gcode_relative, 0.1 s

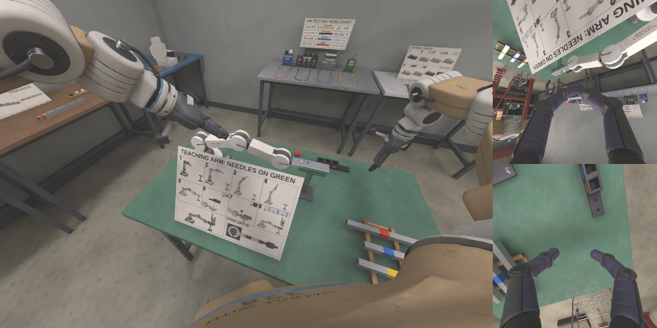R 336 -681 149, 7 0 -100, 46 -89 4, 50, tips 0 -33 146, 0 33 146. L 436 -106 378, 13 -68 -72, 98 21 -3, 0, tips 0 8 146, 0 -1 145. Base. Camera 91 -33 623, 65 -25 -72, -36 -93 0

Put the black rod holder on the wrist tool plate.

T1 G91 G1 X0.3 Y0.5 Z0.3 A0.0 B0.0 C0.0 S49.8
T2 G91 G1 X0.3 Y0.7 Z0.0
M100 (base) -11.1 -16.4 3.3
